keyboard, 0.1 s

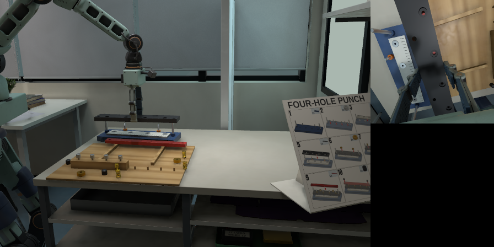R -201 298 1316, -1 100 0, -19 0 -98, 57. Base. Camera 439, -1 25 97, 100 2 0

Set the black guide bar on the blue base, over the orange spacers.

> a1 r6 w25 e1 x10
